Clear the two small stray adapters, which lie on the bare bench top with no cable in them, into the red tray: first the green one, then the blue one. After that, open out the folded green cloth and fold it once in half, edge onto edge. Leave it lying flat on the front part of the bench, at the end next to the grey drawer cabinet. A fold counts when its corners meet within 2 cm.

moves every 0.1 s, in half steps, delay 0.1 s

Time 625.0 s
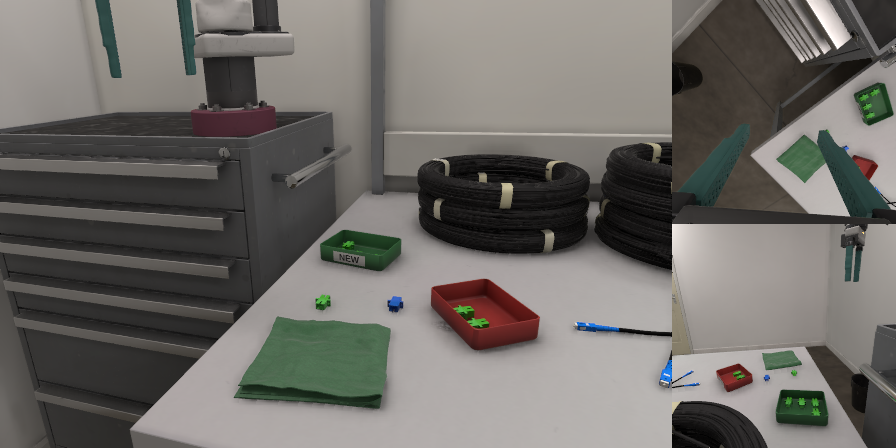C519 R439502413500600500588500548080

hold
R506508499500498500500
R516520498500494500494
R530538495500486500500
R545556491500478500496
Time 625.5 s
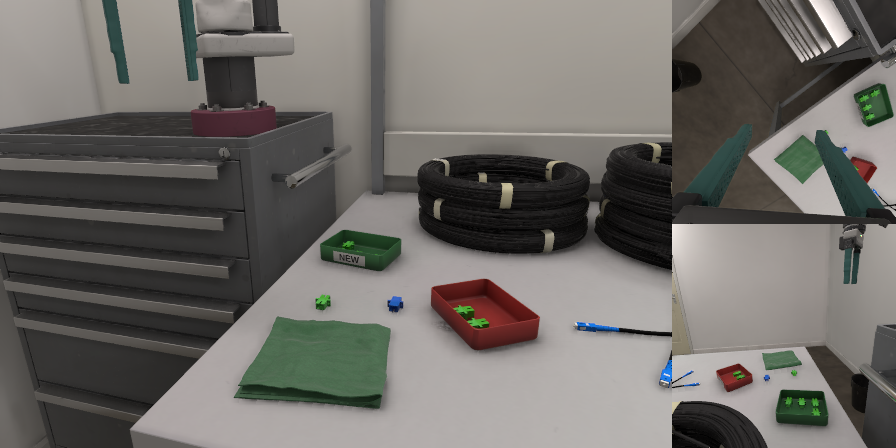C519 R441504412500600500587500550074

R557572488500474500500
R565580489500470500495
R567582489498468498500
R567584487498468498496
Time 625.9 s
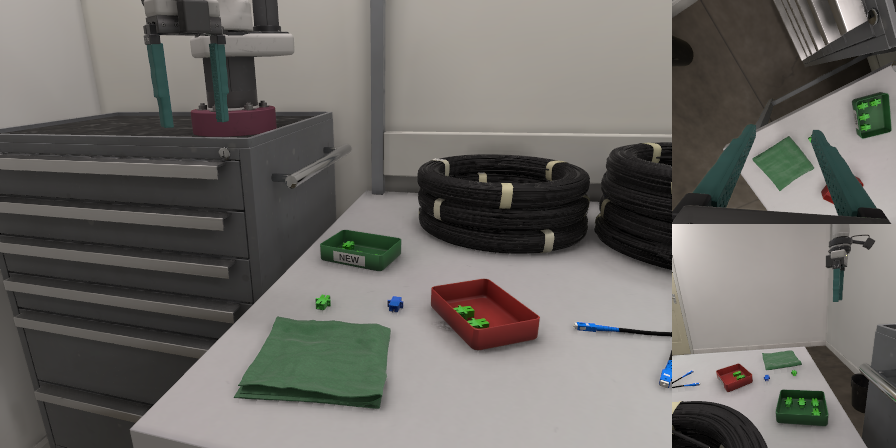C519 R452519410499600501575500566065

R567584487498470498500
R569584487500470498495
R569584487500470498500
R567584487498468498496
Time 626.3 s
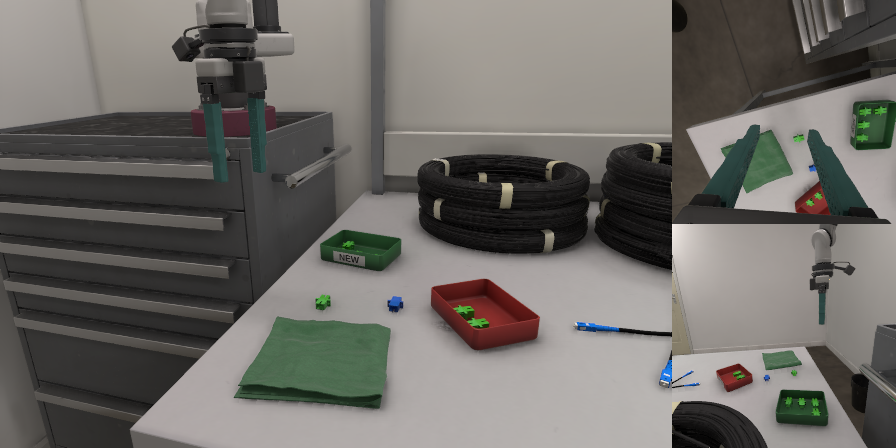C519 R466537408499600501560500580056

R569584487498468498500
R569582487498468498496
R567580487500470498500
R563578487498472498500
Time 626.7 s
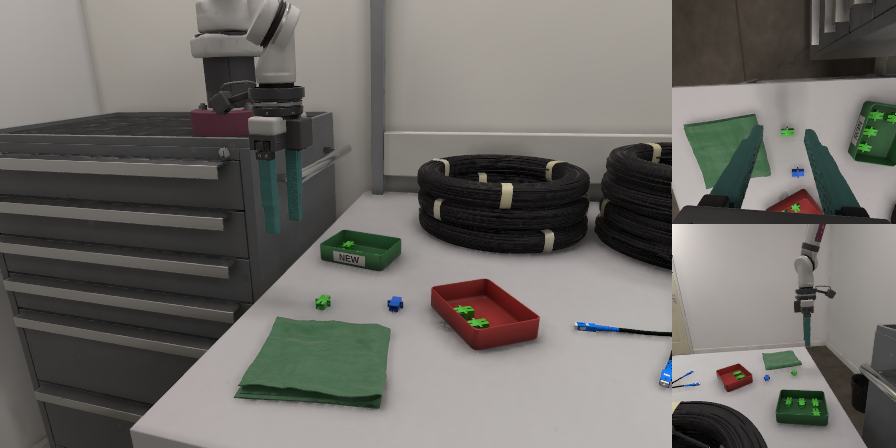C519 R480554405499600501540500592048

R551564489498476498500
R537544492498482498500
R522524496
R510510497500496498497
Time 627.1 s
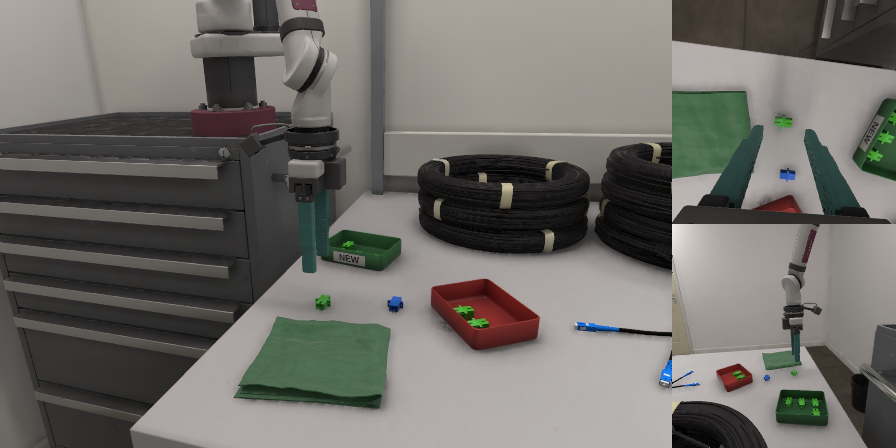C519 R488565403499600500527500596048

R502502498500498498497
hold
hold
hold
R500512500500504500500
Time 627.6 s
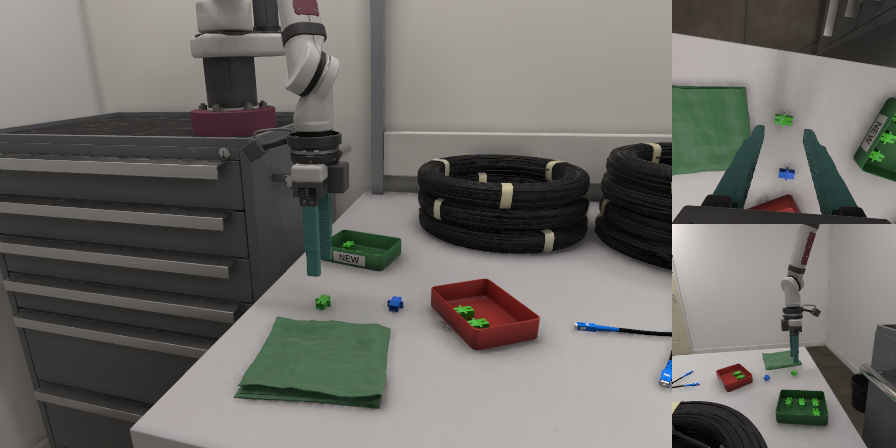C519 R490566403500600500525500597045

R502526500500506500494
R502540500500508500500
R502546500500510500500
R502544498
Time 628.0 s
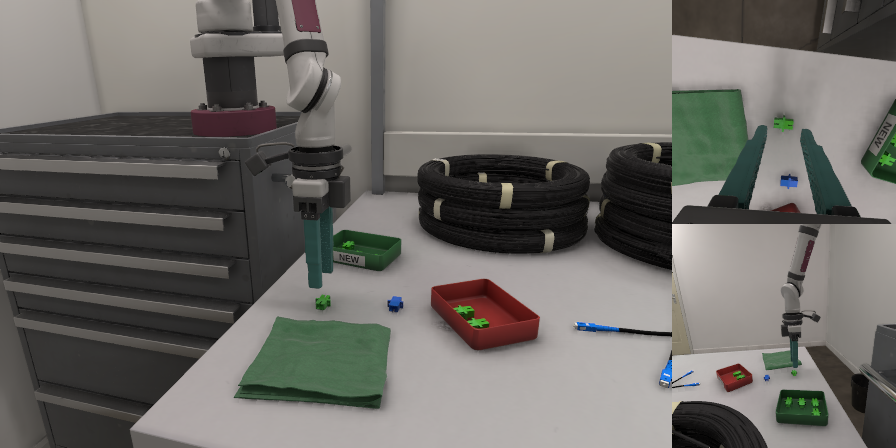C519 R490572403500600500529500596039

R502538498
R500532500
R500528500
hold
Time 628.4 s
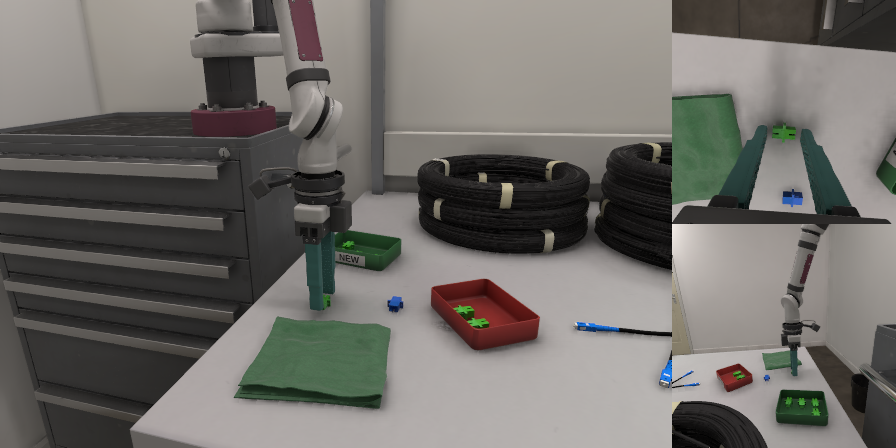C519 R490580403500600501531499595039

hold
R500502500
R500502500500500500461
hold
hold
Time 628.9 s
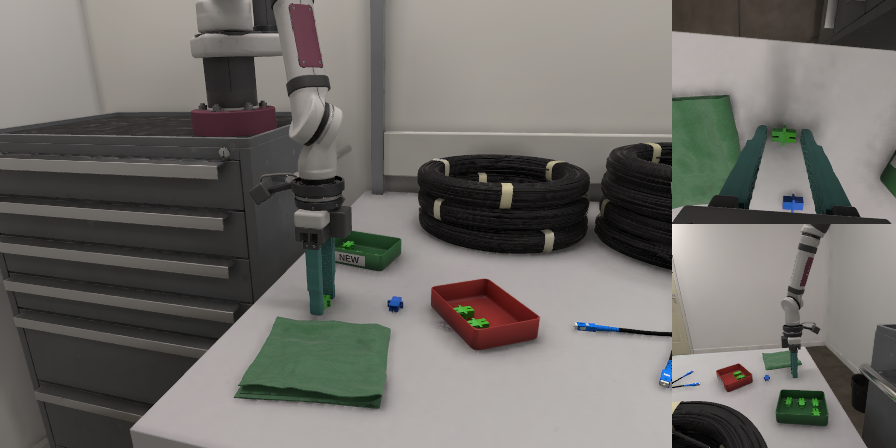C519 R490581403500600500531500595036

hold
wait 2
R500484502500504498500
R502464500498508498500
R512434497498516496500
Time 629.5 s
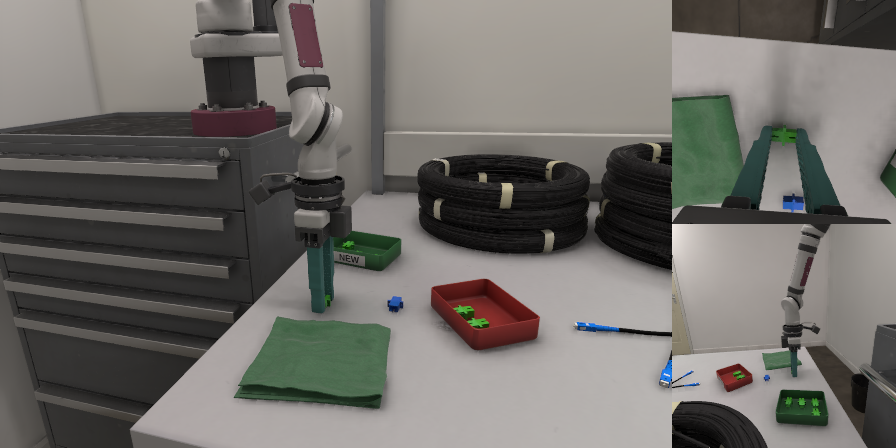C519 R490580403500600500532500595027

R527416493497524494500
R557422486497528492500
R586442477497530492500
R606466473495528492500
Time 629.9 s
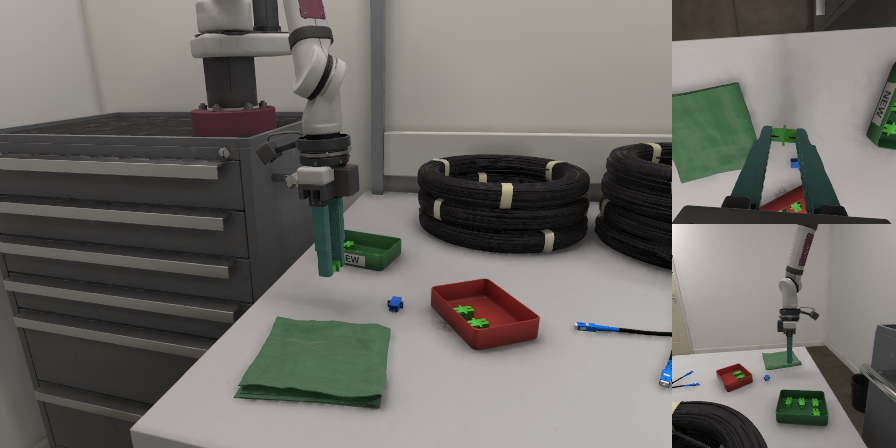C519 R496566401504600497546501589027

R611484470495526492500
R615494470495526492500
R615496468495524492500
R611496470495524490500
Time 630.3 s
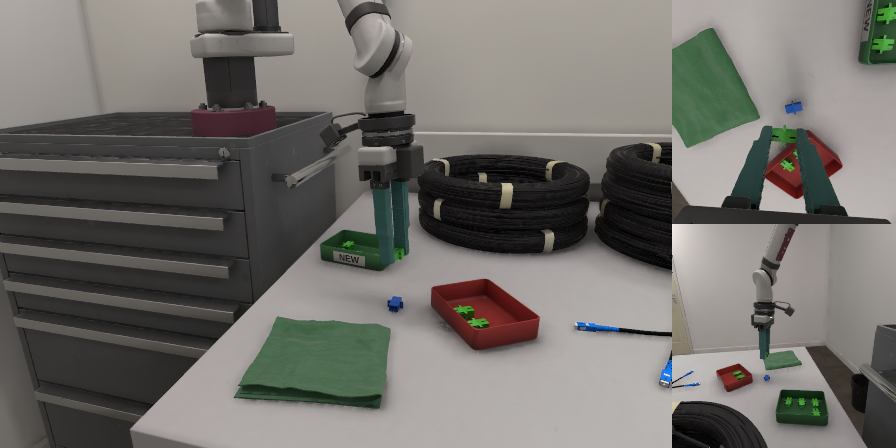C519 R518561396506600493562501578027

R604496471495522490500
R582498477495516492500
R557498484497512494500
R529500491498506496500
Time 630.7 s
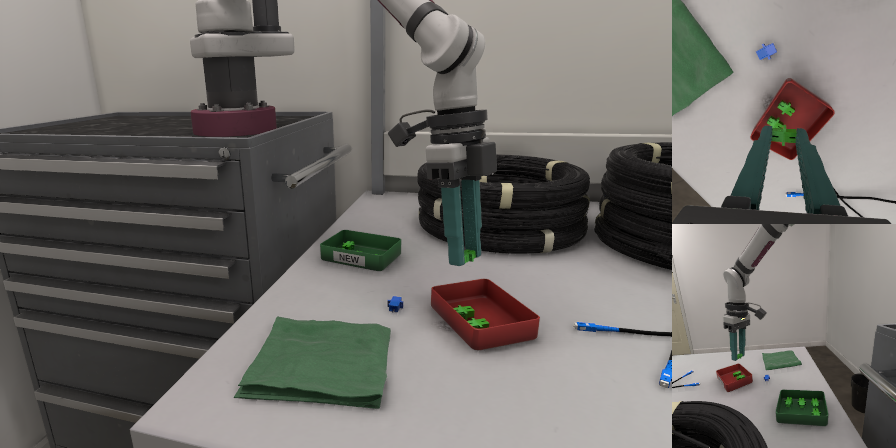C519 R538560390509599489573501568027

hold
hold
hold
R497508506502512502500
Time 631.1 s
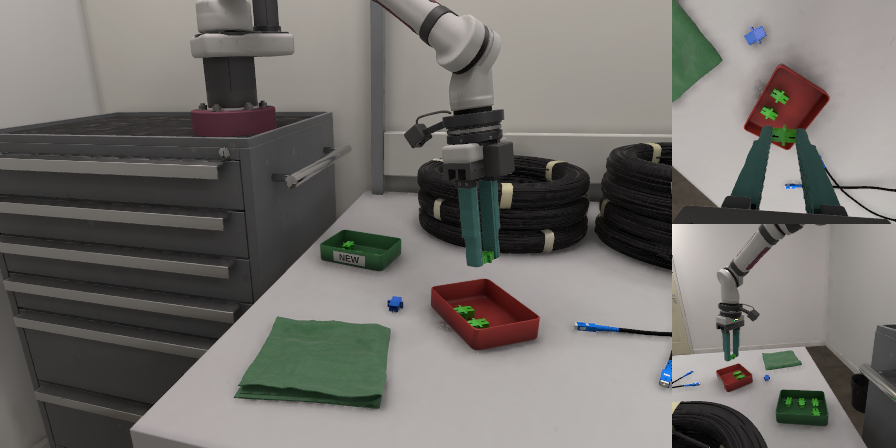C519 R542560389510599488575500566027

R494516515504522504500
R490522521506530503500
R488526521506534503500
R488526521506534503500
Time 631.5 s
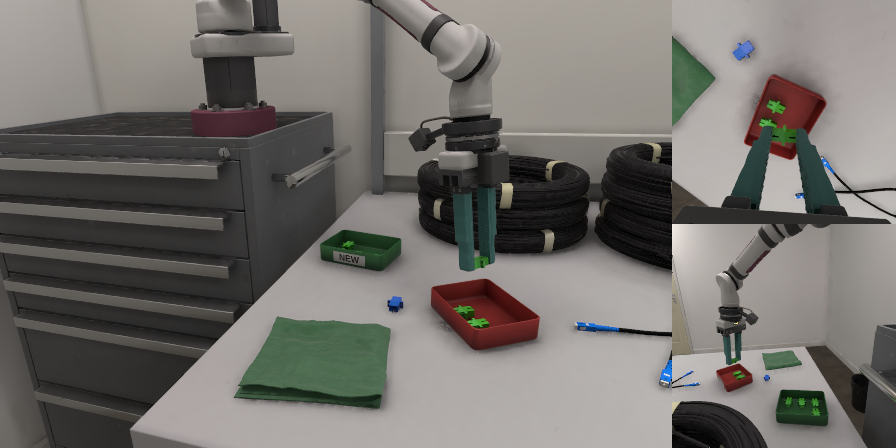C519 R540563392507599490585500553027

R488526521506534503500
R490528521506530503500
R492534517504526502500
R495540511500514500500
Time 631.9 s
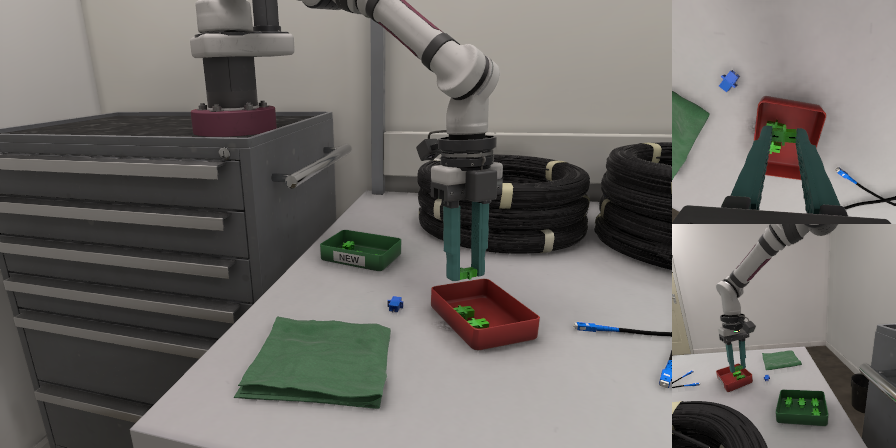C519 R538569396502600493595500532027

R498546504496506498500
R500544502494500499500
R500536500494500499510
R500522500496500498507
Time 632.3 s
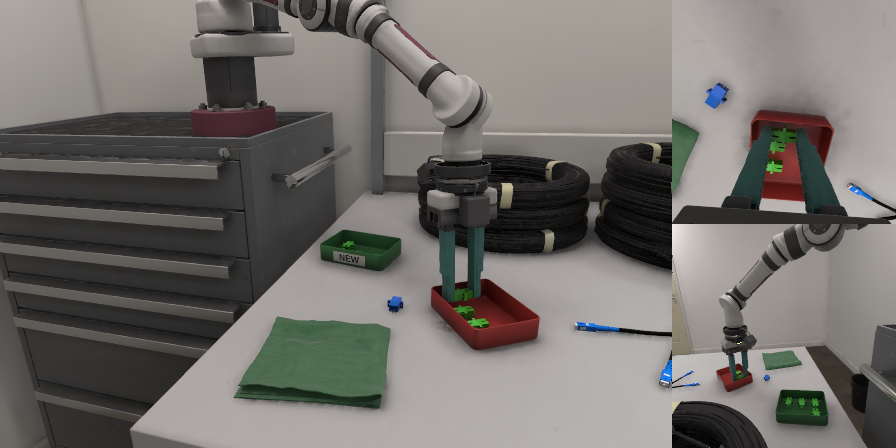C519 R537578398502600491596500528027

R502508498
hold
hold
hold
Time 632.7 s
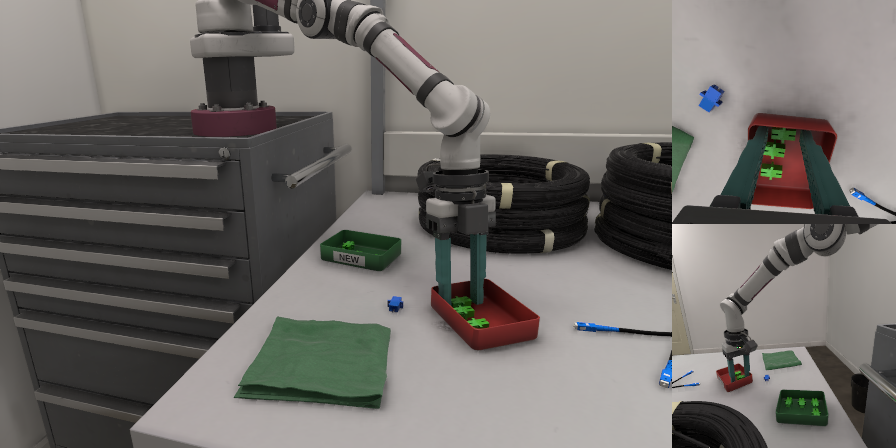C519 R538579397503599489596500528036

hold
hold
R500486500502500500500
R500468500504498502500
R500446500506490503500
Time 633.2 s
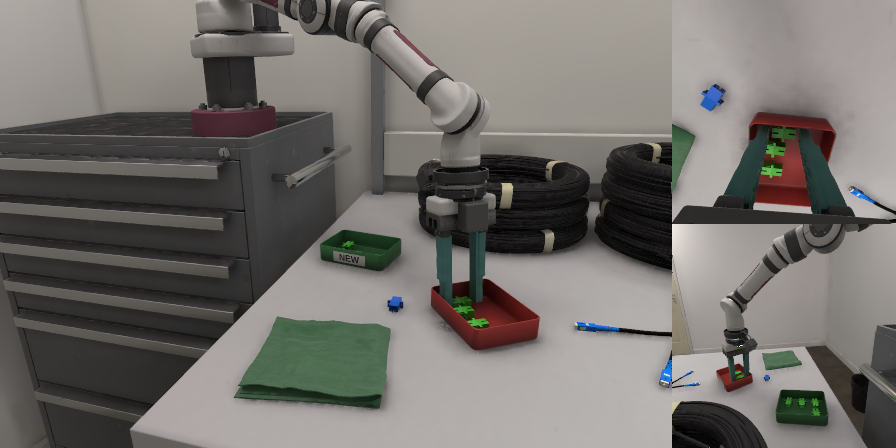C519 R538578397503599490596500528034

R496434500508478503500
R482438502506462503500
R466456506504446504506
R450480507505438506500
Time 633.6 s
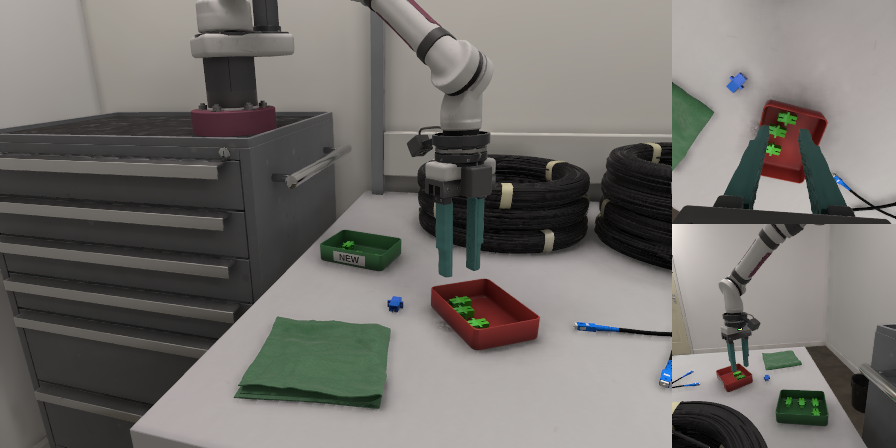C519 R535566397503600494589500546034

R441498508505436506510
R433510509505436506500
R429514510505438506500
R439514511504450504500
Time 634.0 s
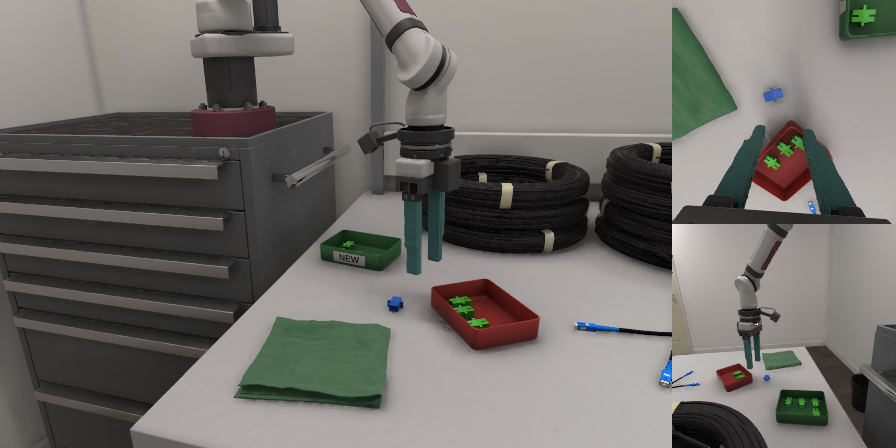C519 R523566399501600498559501580044

R456510507502466504500
R476506505502482502500
R492502501500494502503
hold
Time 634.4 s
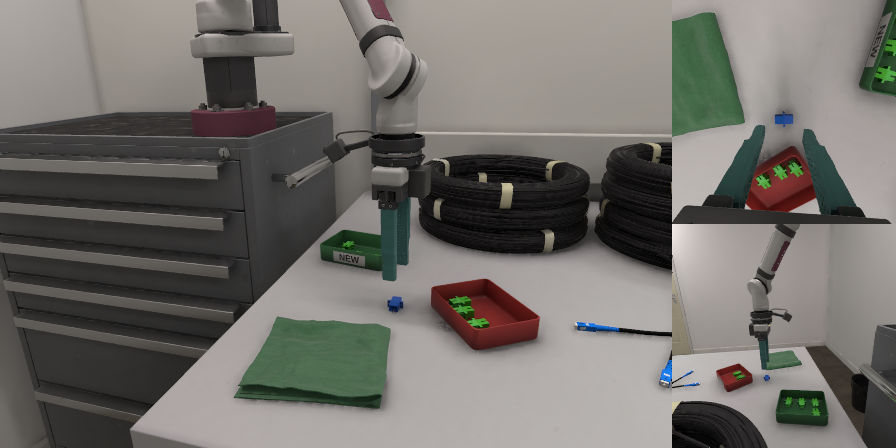C519 R515567400500600500541500591044

hold
hold
hold
R500516500500492500495
R500534500500484500492
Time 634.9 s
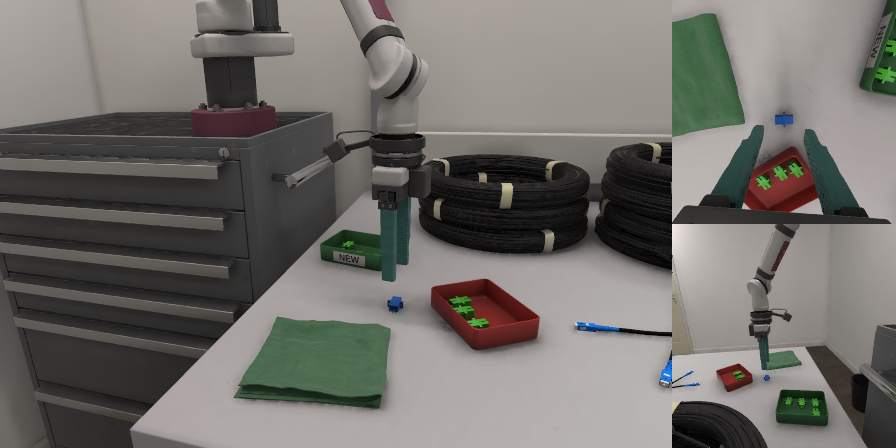C519 R515567400500600500541500591047

R500548500500482500500
R500550500500486500500
R500544500500492500500
R500536500
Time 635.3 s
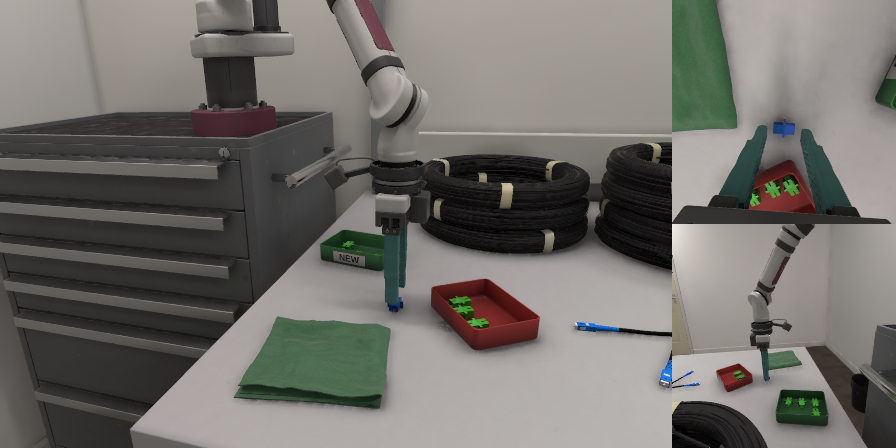C519 R515577400499600500530500595039

R500522500
hold
hold
R500498500500500498461
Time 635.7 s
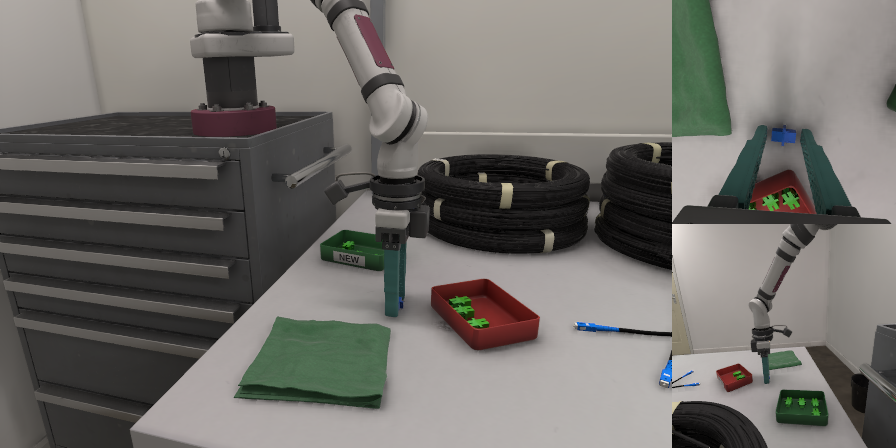C519 R515581400499600500530500595039

hold
R500500500500500500500
hold
hold
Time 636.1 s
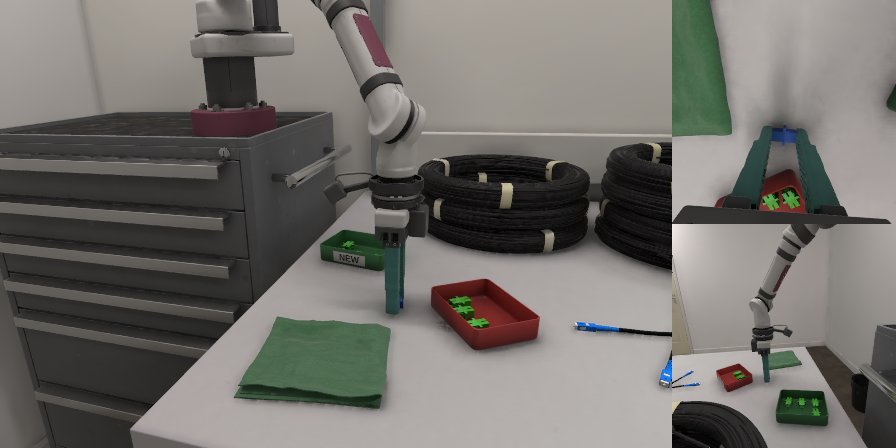C519 R515581400500600500530500595027

hold
R500486500500504498500
R502468498498510498500
R506446497498520496500
R514434495495528494500
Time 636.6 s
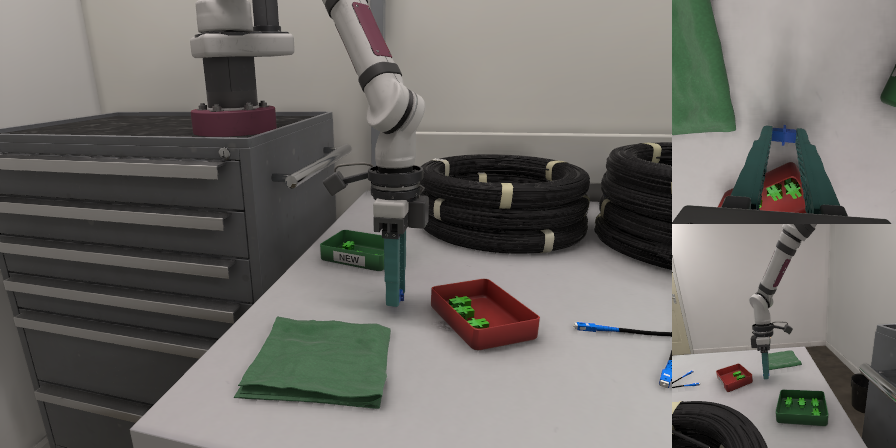C519 R516576400501600499534501594027

R527432489495532492500
R542442481495534490500
R560458474495534490500
R573472468495534490500
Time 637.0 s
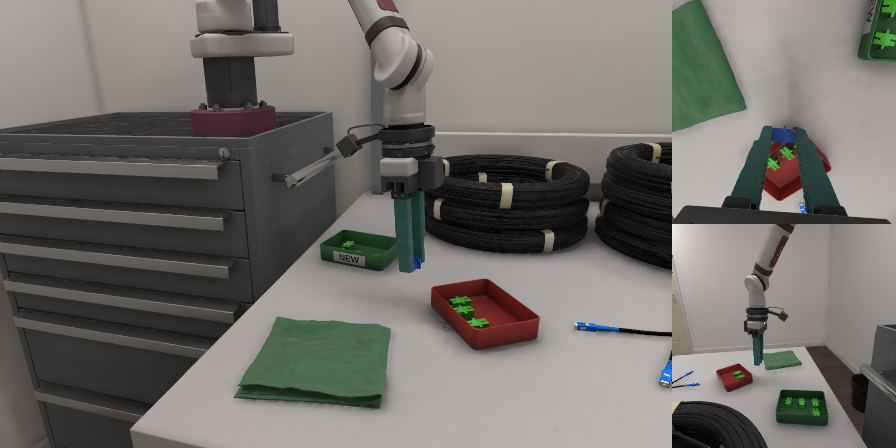C519 R522564397506600494555501583027

R581484465495532490500
R581490463495528490500
R565494471495522492500
R544498481495516494500
